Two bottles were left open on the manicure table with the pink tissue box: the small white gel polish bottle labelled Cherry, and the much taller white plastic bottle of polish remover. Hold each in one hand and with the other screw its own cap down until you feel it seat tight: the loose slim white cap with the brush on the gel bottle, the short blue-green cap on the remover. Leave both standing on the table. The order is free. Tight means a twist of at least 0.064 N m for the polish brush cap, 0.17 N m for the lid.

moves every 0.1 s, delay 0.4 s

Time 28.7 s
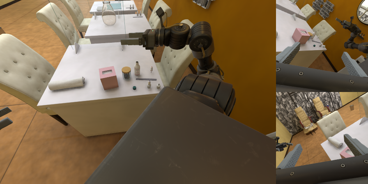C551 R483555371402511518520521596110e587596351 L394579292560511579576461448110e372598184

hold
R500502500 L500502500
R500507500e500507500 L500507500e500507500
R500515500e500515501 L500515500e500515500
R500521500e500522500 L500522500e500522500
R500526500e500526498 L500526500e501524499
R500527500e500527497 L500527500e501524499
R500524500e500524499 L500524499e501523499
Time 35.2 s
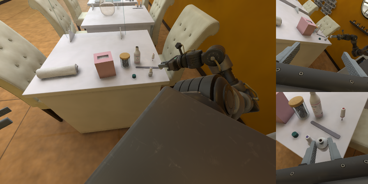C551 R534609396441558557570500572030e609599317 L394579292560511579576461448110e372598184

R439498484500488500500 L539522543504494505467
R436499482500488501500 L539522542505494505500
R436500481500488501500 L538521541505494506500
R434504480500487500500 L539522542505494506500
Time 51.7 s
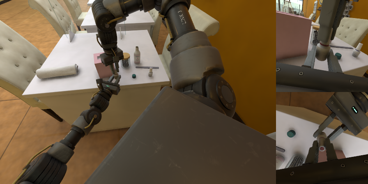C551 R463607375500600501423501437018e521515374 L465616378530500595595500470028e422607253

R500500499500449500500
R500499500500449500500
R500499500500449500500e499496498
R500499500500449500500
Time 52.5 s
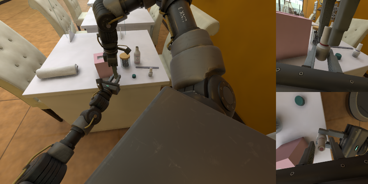C551 R464607375499600500526500403038e520511372 L465615378530500595595500470028e422607253

R500499500501448500500
R500500500500449500500
R499500500500449500500
R500499500500449500500
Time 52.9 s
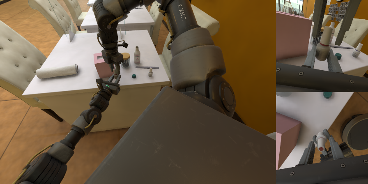C551 R464607375499600499585500447038e519509371 L465616378530500595595500470028e422607253

R500499500501452500462e497495497
R500500499501469500500
R500500499500489500500
R500500500
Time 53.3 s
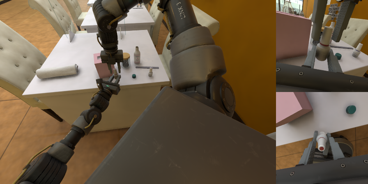C551 R463607375500600499598500520038e518506369 L465616378530500595595500470028e422607253

hold
hold
R500500500500504500500
R500500500500521500500
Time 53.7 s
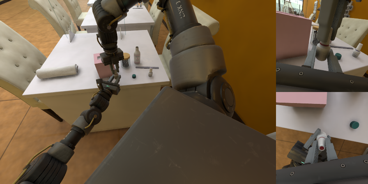C551 R463607375500600500584500554018e517505368 L465616378530500595595500470028e423607253

R500500500500540500500
R500500500500549500500 L500499499500500500500
R500500500500551500500
R500500500500552500500
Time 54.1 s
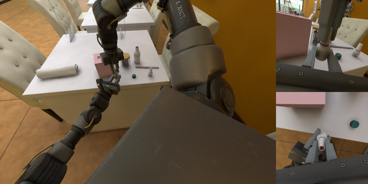C551 R463607375500600500587500549018e517505368 L465616379530500595595500470028e423607253

R500500500500551500500e503509505
R500500500500551500500 L500500500
R500500500500551500500
R500500500500551500500
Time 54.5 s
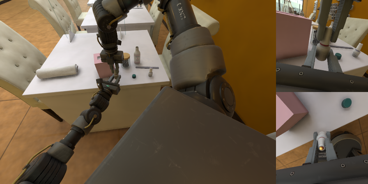C551 R463607375500600500598500480018e518507369 L465616378530500595595500470028e422607253

R500500499500551500500
R500500499500551500500e503509504
R500500500500551500500
R500500500499551500500
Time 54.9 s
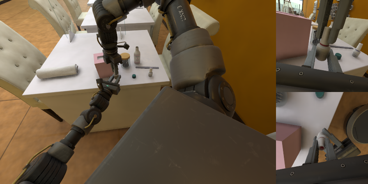C551 R463607375500600500558500418018e519510371 L465616379530500595595500470028e422607253

R500500500500551500500
R501499499500551500500
R501499499500548501500
R500500499500531501500
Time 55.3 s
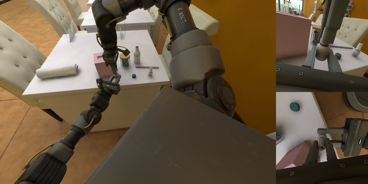C551 R463607375500600500486500401018e520512372 L465615378530500595595500470028e422607253

R500500500500512500500
hold
hold
L500499499500499500518
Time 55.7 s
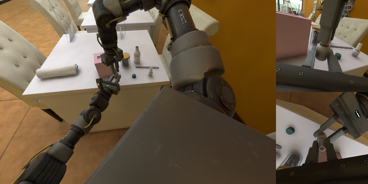C551 R464607375500600500426500433019e521514373 L465615379531500595595500469028e422606253

hold
hold
hold
hold
hold
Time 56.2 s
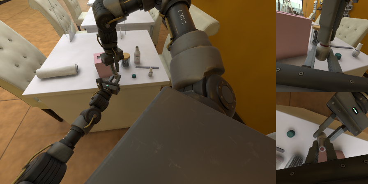C551 R464607375500600500423500436018e521514373 L465615379530500595595500470028e422606253

L498500492
L493500479
R503498505500499500500 L489500469
R508496515500497500500e510503503 L489499466
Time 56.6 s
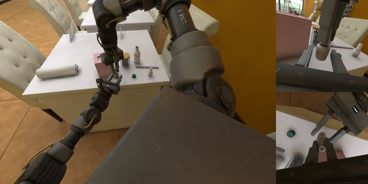C551 R464607375500600500423500437018e521514373 L465615378530500596596500470046e422607253

R520490519500491500500e520495500 L492500474
R535481515500480500500e533484495 L497500488
R547473509500471500500
R554471508500465500500e553481489
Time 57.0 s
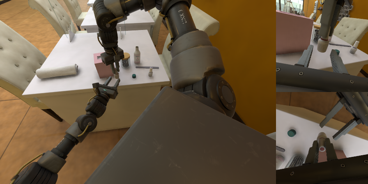C551 R465607377500600500424500436018e521514374 L462615369529500596596500471046e416610247

R560477509500461499500e554480484
R564486510501458499500e555488483
R565493510501457499500e555494482
R566498510500457499500e550495480
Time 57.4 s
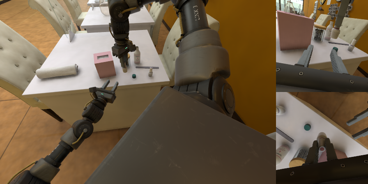C551 R480598383499600500448500415018e535510372 L460615364530500596596500470046e411612241

R566500510500457499500e547496478
R565500510500458499500e542494475
R557508508501463499500e534500480
R543522506501472499500
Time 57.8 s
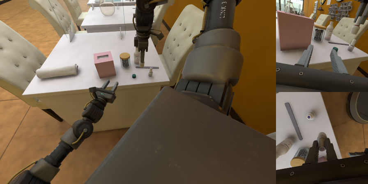C551 R506593387499600500507500400018e559505366 L460615364530500596596500470046e411612241

R528536504501482499500
R514543503500491499500
R505541501
R502534500
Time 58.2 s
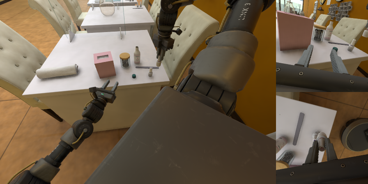C551 R531596391499600500560501420018e577505357 L460615364530500595595500470046e411612242

R501525500
R500517500501500500500 L500500499
R500510500
hold
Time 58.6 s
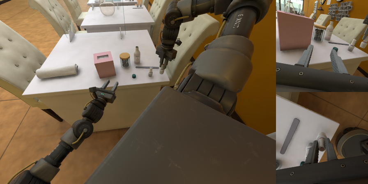C551 R537613392500600499569500428018e582515359 L460615364530500596596500470046e411612241

hold
R499500499500500500524
hold
hold
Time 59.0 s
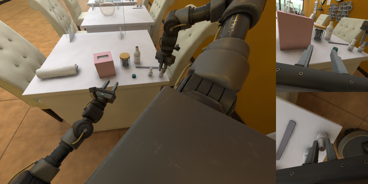C551 R537620392500600500569500428018e582521362 L460616364530500596596500470046e411612241

hold
R500499500
hold
R500497500
R500486500
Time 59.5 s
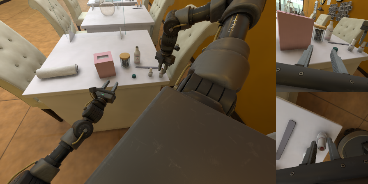C551 R537620392500600500569500428035e582521362 L460616364530500596596500470046e411612241

R500474501500499499500
R496465505502492495500
R492464510504484491500
R486469517508476486500e458463504
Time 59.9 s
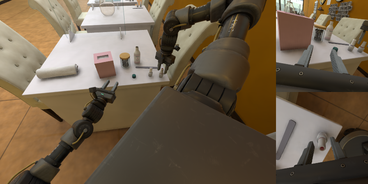C551 R537619392500600500569500428042e582521362 L460616364530500596596500470046e411612241

R481475522512471484500e449463504
R474479525516468485500
R469481528521468488500
R462484530525470494500
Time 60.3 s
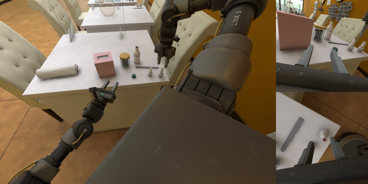C551 R535606394506600503577497436042e577511361 L460615364530500596596500470046e411612242

R457488531528471500500
R452491531530472505500
R451493529529473509500
R458494523524479510500
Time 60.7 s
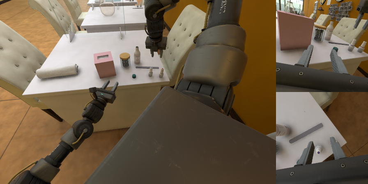C551 R525597405520593532596489474042e557498362 L460616364530500596596500470046e411612241

R469495516518484509500
R483496509511491505500
hold
hold
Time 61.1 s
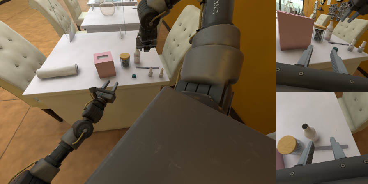C551 R505593418495571570599495512042e554501365 L460616364530500596596500470046e411612241

hold
hold
hold
R501500500
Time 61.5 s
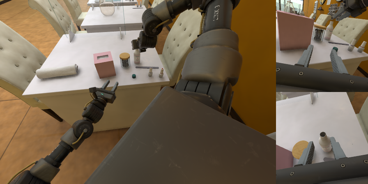C551 R497592422479558579597499526042e559509367 L460616364530500596596500470046e411612241

hold
hold
hold
R499506509
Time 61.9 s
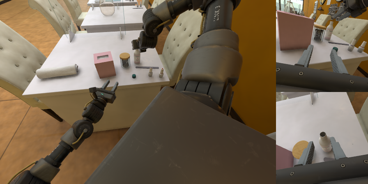C551 R497592422479557579597500526042e560509367 L460616364530500596596500470046e411612241

R498512517
R497516521
R496515520
R495512517
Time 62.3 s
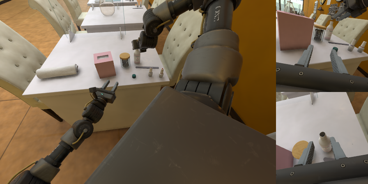C551 R497592422479557579597500526042e561509367 L460616364530500596596500470046e411612241

R495509513500500501460
R498505507500500501460
R500501502500500500460
R500499500500500500465
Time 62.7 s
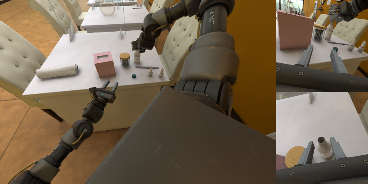C551 R496598431479558579597500526042e560515370 L460616364530500596596500470046e411612241

hold
hold
R500498499
R500490499
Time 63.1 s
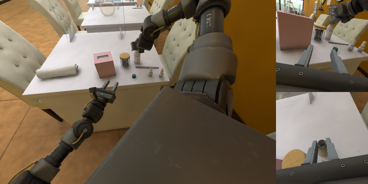C551 R495600434479558579597500526021e558518372 L460616364530500596596500470046e411612241

R500480499
R500472499
R500470499
R500473500
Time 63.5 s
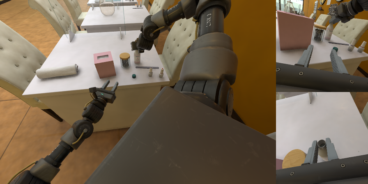C551 R495600434479558579597500526021e558518372 L460616364530500596596500470046e411612241

R500477500
R500486500
hold
R500499500
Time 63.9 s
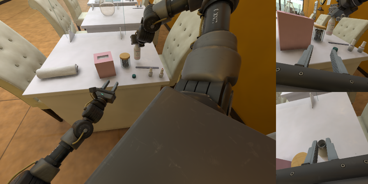C551 R495589434479558579597500526021e560512369 L460616364530500596596500470046e411612241

hold
hold
hold
R499499499
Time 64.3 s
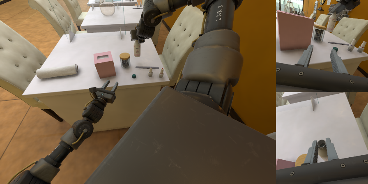C551 R495584434479558579597500526021e561509367 L460616364530500596596500470046e411612241

hold
R499499499
hold
hold
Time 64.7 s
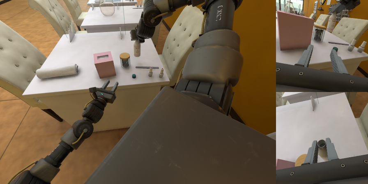C551 R495584434479558579597500526021e561509367 L460616364530500596596500470046e411612241

hold
R500485498 L499484497500498500522
R498470496500498500500 L498469494500496500500
R495459491501495500500 L497462491500496500500
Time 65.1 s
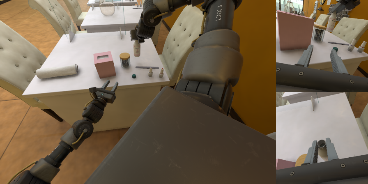C551 R494584434479558579597500526021e561509367 L460616364530500596596500470046e411612241

R491459483501492500500 L498466491500496500500
R482471470500485500500 L499478496
R473485456500478500500
R468495447500473500500 L500499500
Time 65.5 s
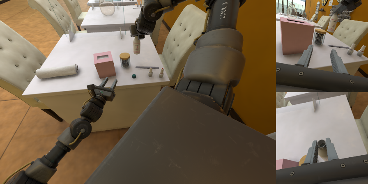C551 R494576432477558578596500528021e562506365 L460608363526500597597500474046e409611241

R466499443500470500500
R466502441500470500500
R466506441500470501500
R469518445500472501500
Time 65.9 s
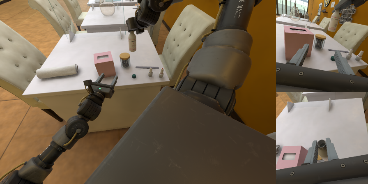C551 R485566418459558571586500550021e570503359 L459600361523501597597500477068e406608242

R472530449500475500500
R476539455500478500500
R480542462499481500500
R484537469499484501500
